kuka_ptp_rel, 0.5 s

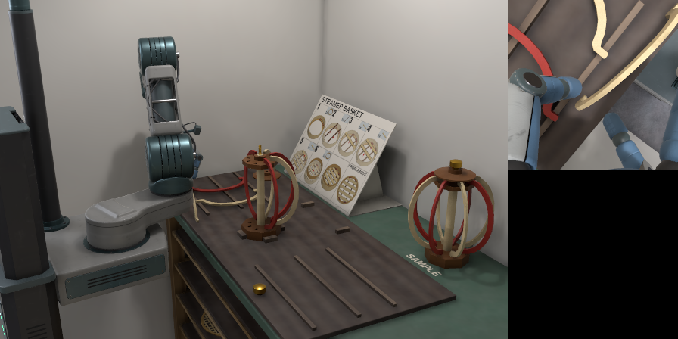R joints -14 -61 22 108 20 61 -111, 370 325 88, 11 -25 -96, -97 18 -15, 41, tips 0 -30 157, 124 0 138, 0 30 158, -124 0 138. Torso joints 571. Base. Camera -287 -1317 753, 45 82 -35, 87 -49 -2

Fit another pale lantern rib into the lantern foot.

PTP_REL {A1 -0.22, A2 6.56, A3 6.98, A4 -6.06, A5 -10.05, A6 2.68, A7 2.03}
